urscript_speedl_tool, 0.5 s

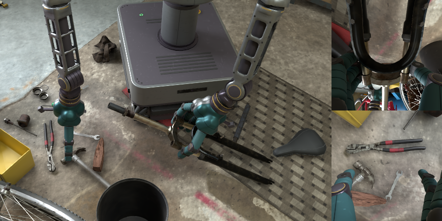R -351 1341 966, -16 99 -4, -20 1 98, 202, tips 0 -120 232, 37 164 207, 0 116 235, -37 164 207. L 152 1187 864, -46 89 1, -4 -1 -100, 116, tips 0 77 232, 37 -66 234, 0 -67 234, -37 -74 234. Camera 1402, 5 76 65, 100 -7 0

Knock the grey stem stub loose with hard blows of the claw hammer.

speedl(in_tool([-0.006, 0.009, 0.043, -0.01, 0.01, 0.00]), a=5) # right
rq_move(0) # right
set_thumb([0.000, 0.000, 0.000]) # right
set_index([0.000, 0.000, 0.000]) # right
set_middle([0.000, 0.000, 0.000]) # right
set_ring([0.000, 0.000, 0.000]) # right
speedl(in_tool([0.000, 0.000, 0.000, 0.00, 0.00, 0.00]), a=5) # left
rq_move(127) # left
set_thumb([0.000, 0.000, 0.000]) # left
set_index([0.000, 0.000, 0.000]) # left
set_middle([0.000, 0.000, 0.000]) # left
set_ring([0.000, 0.000, 0.000]) # left
